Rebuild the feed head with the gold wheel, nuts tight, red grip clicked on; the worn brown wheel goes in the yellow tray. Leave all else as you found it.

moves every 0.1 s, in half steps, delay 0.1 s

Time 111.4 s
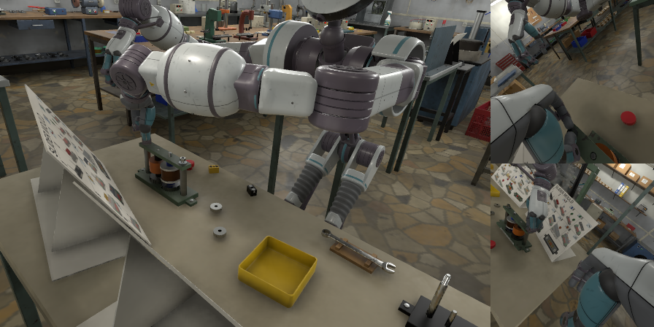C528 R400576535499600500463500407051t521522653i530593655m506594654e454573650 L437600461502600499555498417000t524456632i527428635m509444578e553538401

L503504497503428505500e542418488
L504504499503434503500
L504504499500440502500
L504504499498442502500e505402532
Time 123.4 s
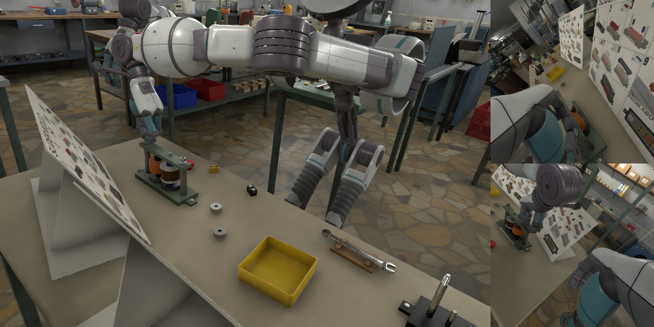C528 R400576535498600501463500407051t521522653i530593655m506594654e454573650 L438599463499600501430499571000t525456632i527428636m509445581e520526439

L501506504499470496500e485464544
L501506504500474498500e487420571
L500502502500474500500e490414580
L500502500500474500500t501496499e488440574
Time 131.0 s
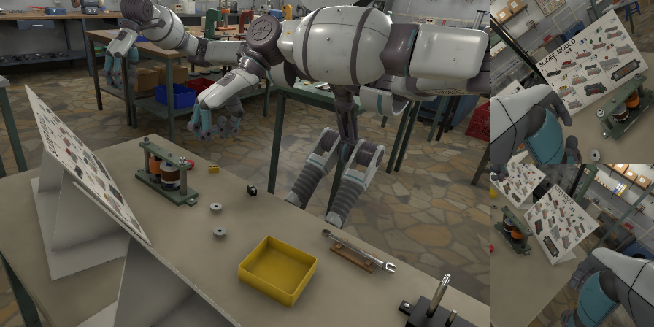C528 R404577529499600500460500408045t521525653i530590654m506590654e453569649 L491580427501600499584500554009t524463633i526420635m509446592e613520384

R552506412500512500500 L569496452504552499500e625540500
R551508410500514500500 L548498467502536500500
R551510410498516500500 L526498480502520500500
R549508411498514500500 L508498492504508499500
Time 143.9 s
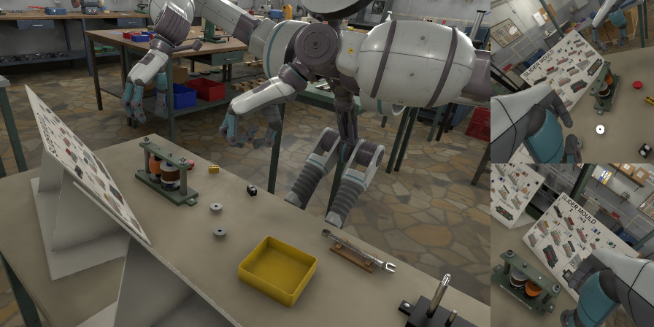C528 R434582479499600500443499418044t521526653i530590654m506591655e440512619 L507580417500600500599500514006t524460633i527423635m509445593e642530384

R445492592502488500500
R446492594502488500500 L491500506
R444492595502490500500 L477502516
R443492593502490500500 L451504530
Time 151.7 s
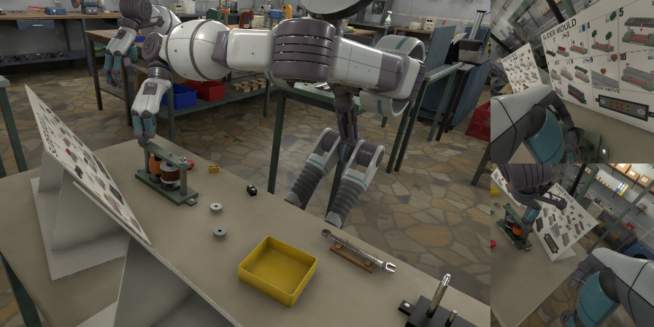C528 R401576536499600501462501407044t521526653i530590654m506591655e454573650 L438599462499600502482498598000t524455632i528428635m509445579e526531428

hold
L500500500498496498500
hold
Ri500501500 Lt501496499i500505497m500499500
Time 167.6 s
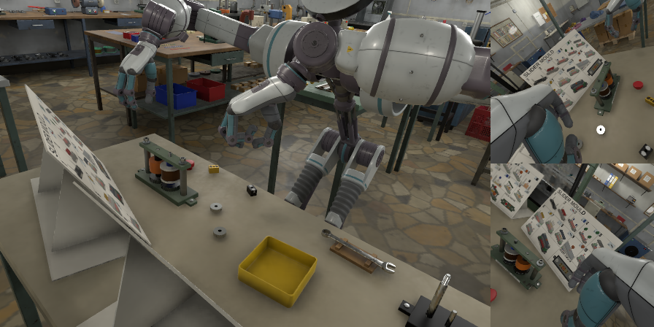C528 R422580500499600500450499413045t521525653i530590654m505590654e444535638 L506579417500600500599500514006t524461633i527424635m508446593e640528384

R445492592502490500500 L440510526e429486494
R443492593502490500500 L418512537e406480495
R441492593502490500500 L405512544e391482498
R443492591502490500500 L402514547e384486504
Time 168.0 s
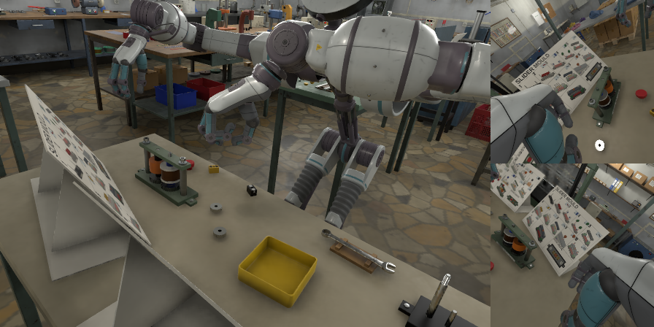C528 R410578520499600500457499410045t521525653i530590654m505590654e451559648 L490582424501600500599499514006t524461633i527424635m508446593e621525383

R447490584502492500500e523556519 L402512545e387490507
R460492567504494499500 L411522541e396498511
R473494545504496499500 L424534536e414510509
R485496524502498502500 L448540524e438514508
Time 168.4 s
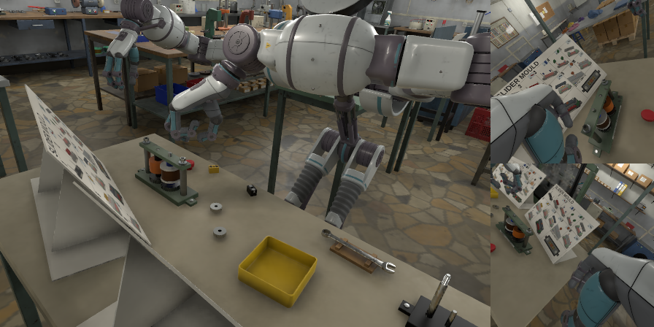C528 R402577534500600500462500407045t521525653i530590654m505590654e455569652 L471587433502600500599498514006t524461633i527424635m508446593e599524385

L476536510
R500498502 L494526501
hold
hold
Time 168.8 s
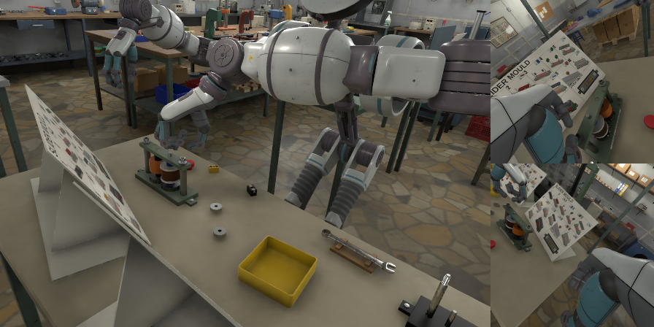C528 R401577535499600501462500407045t521525653i530590654m505590654e455570652 L467592434501600500599499514006t524461633i527423635m508446593e594526385

hold
hold
hold
L502500500
hold
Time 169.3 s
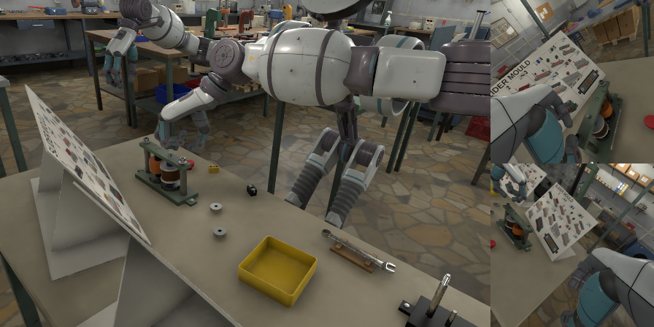C528 R401577536499600501462500407045t521525653i530590654m505590654e455570652 L467592434501600500599499514006t524461633i527423635m508446593e595527385

L500506500500508500500
L498510500500518500500
L500508498500528500500
L500504498502534502500
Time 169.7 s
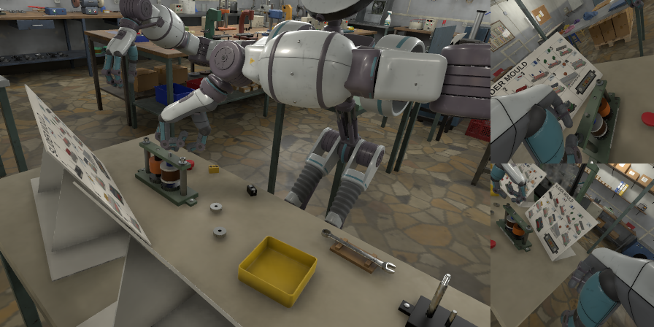C528 R401577536499600501462500407045t521525653i530590654m505590654e455570652 L467593435501600500600499508006t524461633i527424635m508446593e595528385

L500502500502536502500e507514496
L498500500500536500500
L498498500500536500500
L498500500502536500500
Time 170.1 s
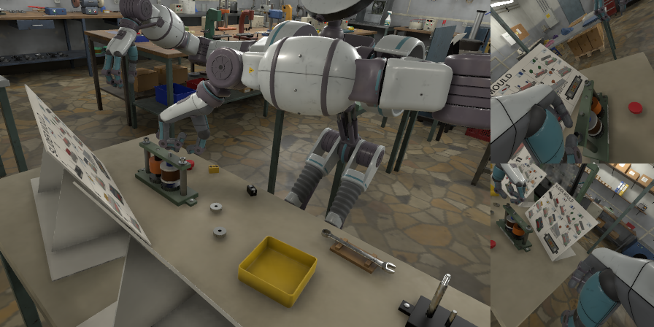C528 R401577535499600501462500407045t521525653i530590654m505590654e455570652 L467593434500600500598500479006t524461633i527423635m508446593e597532383

L498502498502534500500
L498500500502534500500
L500502500502530500500e488518501
Re500502498 L500504500500522500500
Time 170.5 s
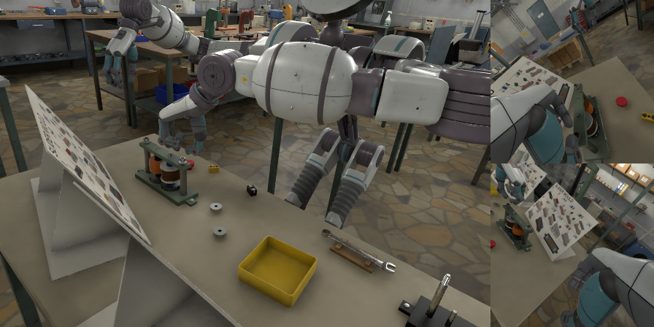C528 R401577535499600501462500407045t521525653i530590654m505590654e455570652 L467594435500600500591500457006t524461633i527424635m508446593e595537383

L500516500500512500500
L500536502
L498526500
L500522500e496502501
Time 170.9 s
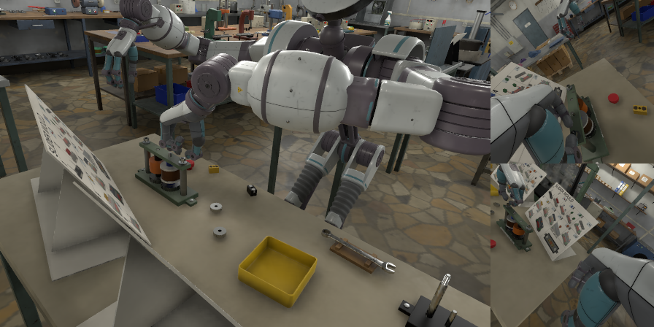C528 R401577536499600501462501407045t521525653i530590654m505590654e455570652 L467598435500600501585500448006t524461633i527423635m508446593e594542383

hold
L500502500
hold
hold
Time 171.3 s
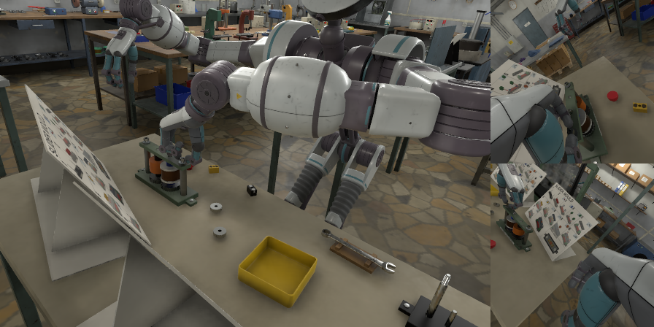C528 R401577536499600501462500407045t521525653i530590654m505590654e455570652 L467600435500600501586500448006t524461633i527423635m508446593e594542383

L500502500t500497500i500503500
Lt499495500i500505500
Lt500495500
L500500500500496498500i500502500
L500500500500472498500t500500499i500501499
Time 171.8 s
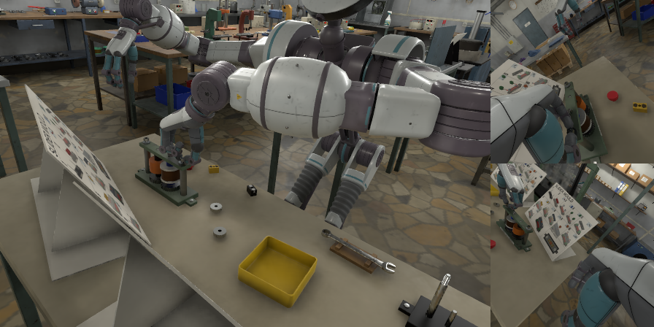C528 R401577536499600501462500407045t521525653i530590654m505590654e455570652 L467600435500600501586500449000t524457633i527427636m508446593e594541383

L502500500498448500500t501498498i501504498m500500497
L502500500498436502500t501496497i501505497m500501496
L502498502500434502500m500500496e505458505
L502498500500434500500t501495498i501506498m500500496
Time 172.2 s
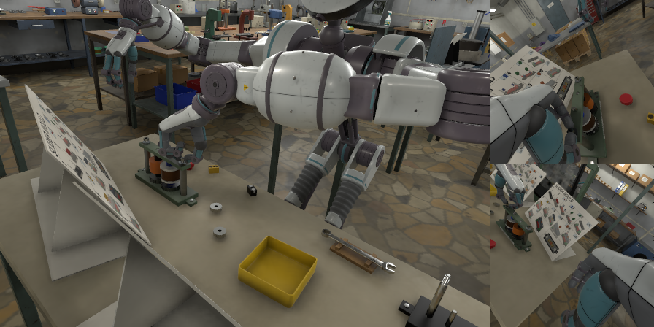C528 R401577536499600501462500407045t521525653i530590654m505590654e455570652 L467600434501600500597499477000t524457632i527428635m508446590e596535383

L502500500498430500500m500500496
L502502500498422500500t501495499m500500496
L504502501498414500500m500500496
L504502501498406500500
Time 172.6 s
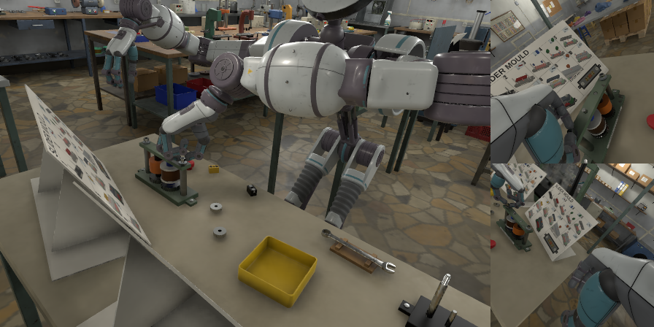C528 R401577536499600501462501407045t521525653i530590654m505590654e455570652 L467600435501600501596499529000t523457632i527428635m508446585e592530385

L503502503498400498500m500500496e411480533
L501504506498394498500
L501502506497388497500e385486553
L500504508497386495500t503495498m500499498e386456567
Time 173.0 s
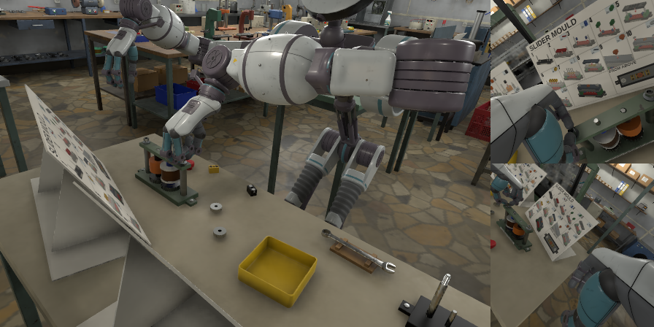C528 R401577536499600501462501407045t521525653i530590654m505590654e455570651 L468600435499600502543499590000t522456632i527428635m509446581e570527393

L498504509497386495500e389414589
L497504507497386495500e402420590
L497504507499388494500e415436587
L497504505501406494500e435450574
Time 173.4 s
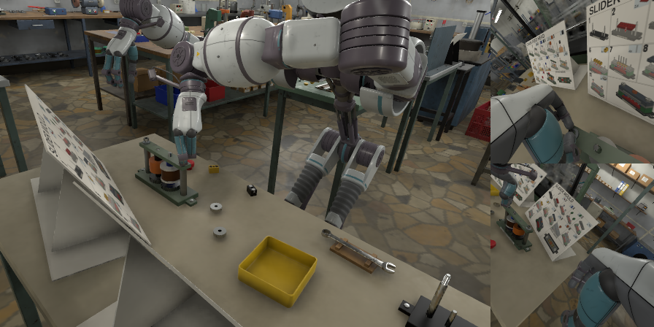C528 R401577536499600501462501407045t521525653i530590654m505590654e455570652 L468599436499600501461499592000t523456632i527428636m508445579e551512410

L497502503499426496500e452460560
L498502502500438498500e466480541
L499504504502448498500e471468545
L498504502503470497500
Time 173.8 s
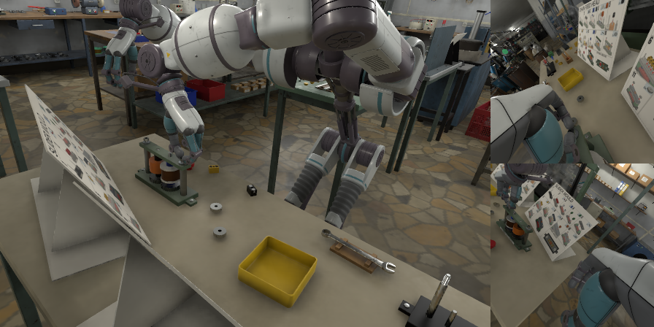C528 R401577536499600501462501407045t521525653i530590654m505590654e455570652 L468599436499600499422500563000t523456632i527428635m509445579e545506418

L498504500e490486519
Le497496507
hold
Rm500501500 Lt502497499i501503498
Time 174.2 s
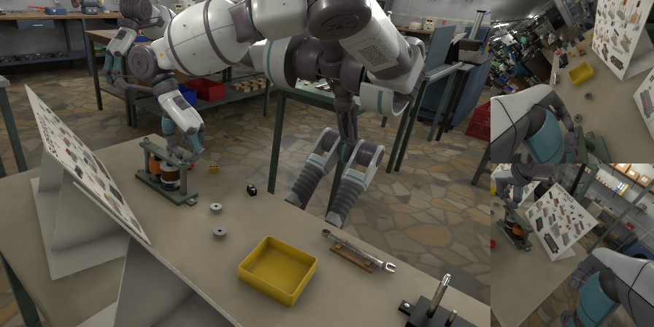C528 R401577536499600501462501407045t521525653i530590654m505590654e455570652 L468599436500600500414500552000t524456632i527428635m509445579e542502423

Lt500499500i500501500
Lt500501500i500499500
hold
Lt500502500i500499500
Lt500502500i500498500
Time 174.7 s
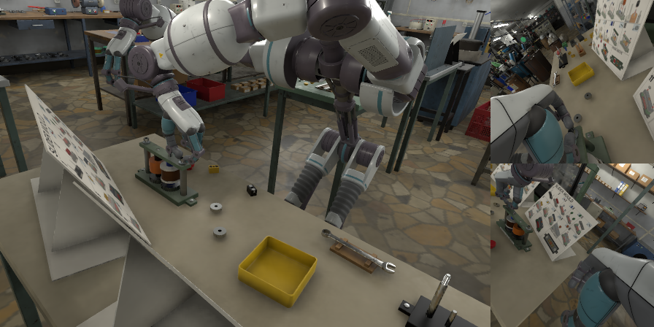C528 R401577536499600501462500407045t521525653i530590654m505591654e455570652 L468599436500600500415500552001t523457632i527427635m509445579e542502423

Lt500505500i499496500
Lt501505501i499493500m500501505
Li499495500m500500507
Lm500500507
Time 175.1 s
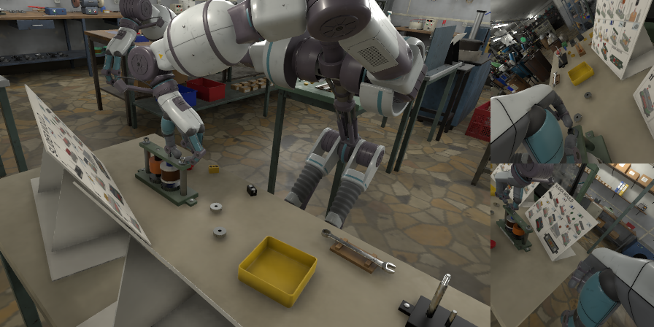C528 R401577536499600501462500407045t521525653i530590654m505591654e455570652 L468600436500600501415500552009t524462633i526421635m508446583e542502423

L500496500m500500508
L500488500m500500507
L500474500498504500500m500500505
L502454502498512500500i500501500
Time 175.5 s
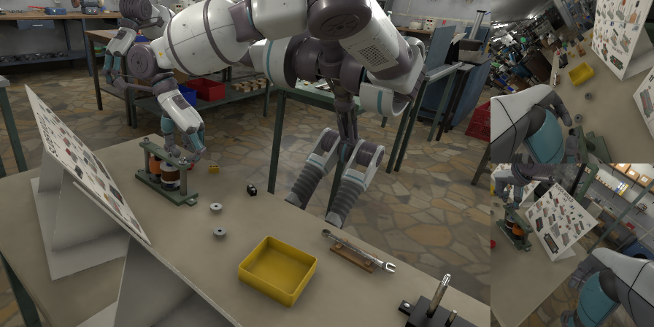C528 R401577535499600501462501407045t521525653i530590654m505591654e455570652 L468598436500600501415500552010t524463633i526420635m509446591e543502423

L503444503500526500500
L505456503500546500500
L505476505500562500500e534464494
L505484505500570500500e541466489
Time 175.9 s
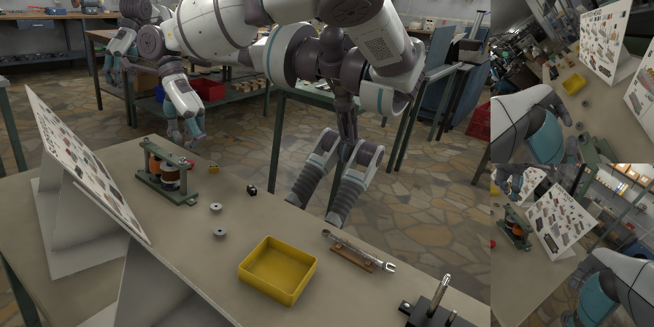C528 R401577536499600501462500407045t521525653i530590654m505591654e455570652 L468588437500600500436500576010t524463633i526421635m509446592e549494423

L506484507500570500500e546480475
L508484506500570500500e552508451
L509484502500568500500e557520442
L516488496500568502500e568532431
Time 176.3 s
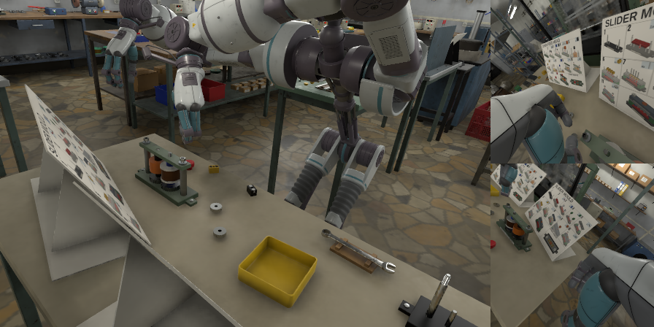C528 R401577536499600501462500407045t521525653i530590654m505591654e455570652 L470585438501600500482500598010t524463633i526421635m509446592e559493414

R501500496 L521488493500568502500e580524435
R508500488 L532488487500570502500e593512442
R517502474500504500500 L541488480502570500500e608508443
R529504455500508500500 L553490470502568500500e627516438
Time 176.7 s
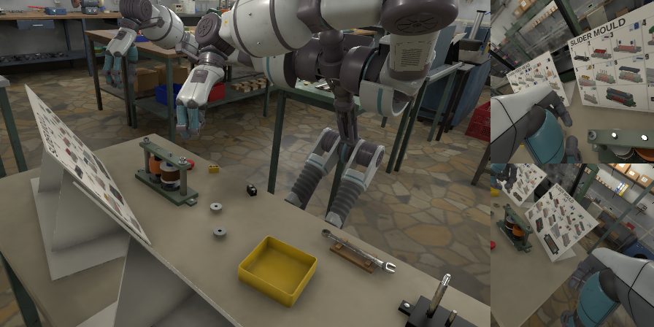C528 R402577534499600501462500408045t521525653i530590654m505591654e455570651 L475582436501600499527500596009t524463633i526421635m509446592e572496405

R538506434500510500500 L563494461502568502500e644528439
R547506418500512500500 L570498455502568502500e659538441
R552506412500512500500 L573498453502570502500e665550450
R554506412500512500500 L575496452502570502500
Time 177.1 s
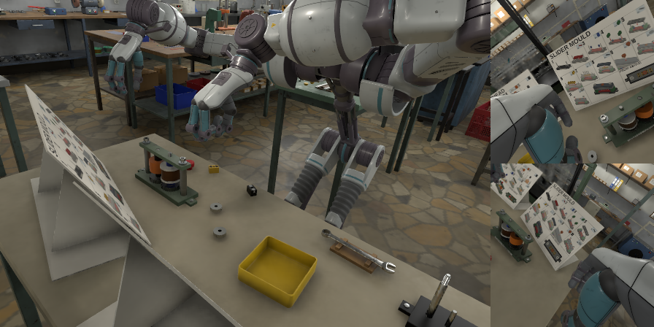C528 R410578519499600501454501411045t521525653i530590654m505591654e451559649 L488581429501600499571500571009t524463633i526421635m509446592e600501393

R554508412500514500500 L574496455504568501500e656588465
R553508410498514500500 L568496456504562499500e636588475
R551508408498514500500 L559500460504554499500
R549508411498514500500e472398420 L541500472504538499500
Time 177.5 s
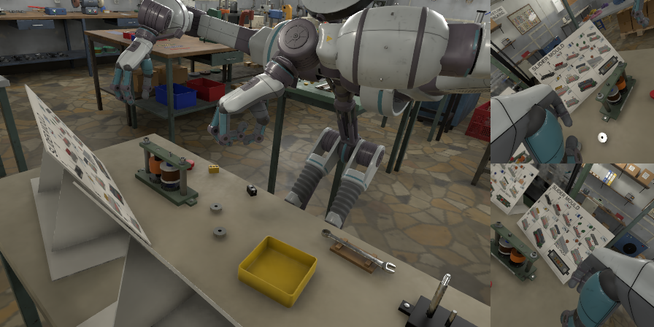C528 R422580500499600501446500416045t521525653i530590654m505591654e444537639 L503580419500600499596500529009t524463633i526421635m509446592e632516386

R550508413498514500500 L523500484504524499500
R550510413498512500500 L509500494
R549510411498512500500
R551512410500510500500
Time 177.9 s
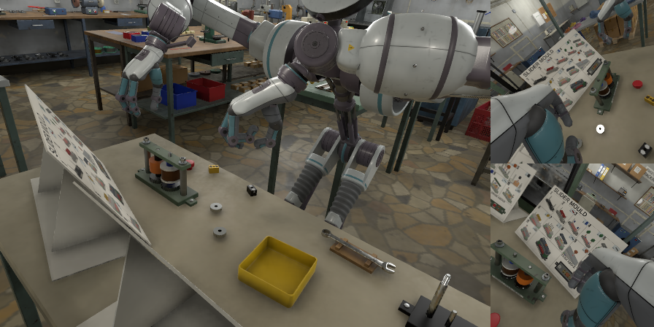C528 R434582478499600501437500422045t521525653i530590654m505591654e438509613 L507580417501600500599499514009t524463633i526421635m509446592e642522386

R554516412500508500500e488440384
R552520412498504500500
R549524417
R546522424
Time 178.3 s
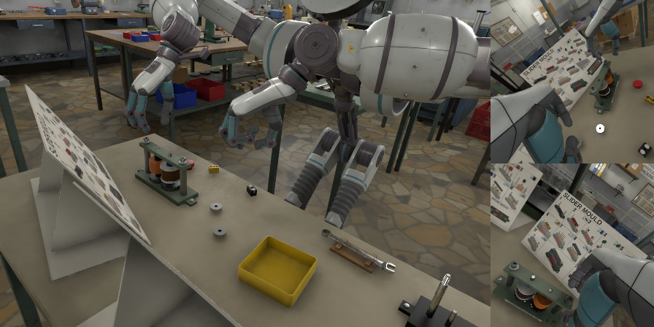C528 R446587459499600501434500425045t521525653i530590654m505591654e436498588 L507580417501600500599499515009t524463633i526421635m509446592e642522386

R541520435
R527514457
R515508476
R506504490
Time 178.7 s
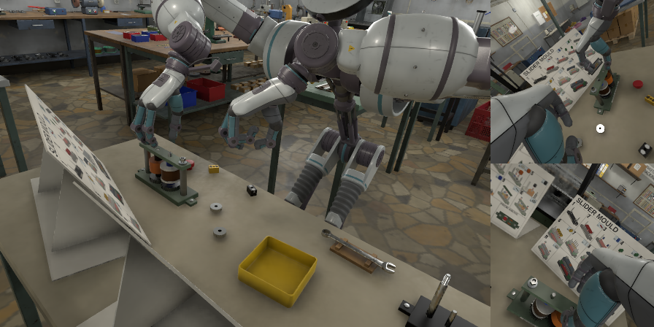C528 R452590449499600501434500424045t521525653i530590654m505591654e437495575 L507580416501600501599499515009t524463633i526421635m509446592e642522386

hold
hold
hold
Lt500500501i500499501
Lt500505507i499492509m500499506
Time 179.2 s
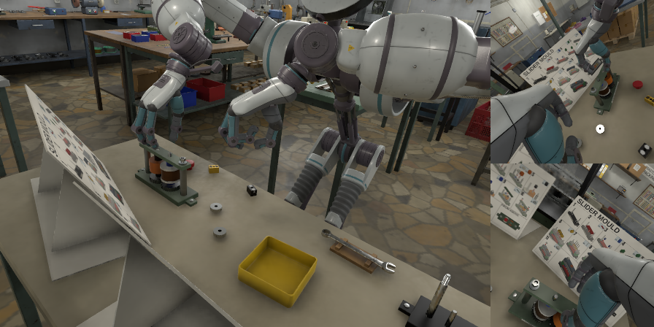C528 R453590449499600500435500424045t521525653i530590654m505591654e437495573 L507580417501600501599499515010t524463633i526421636m509446592e642522386

Lt500517517i498476518m498492531
Lt500536519i501459517m497462555
Lt500538512i504464508m495433551
Lt499531502i506476499
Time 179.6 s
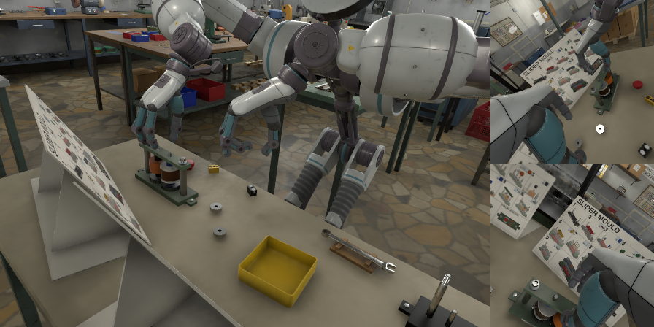C528 R453590449499600500435500424045t521525653i530590654m505591654e437495573 L507580417501600501599499515064t524490653i525385656m504425639e642522386

Lt497517498m502468506
Lm502483500
hold
hold
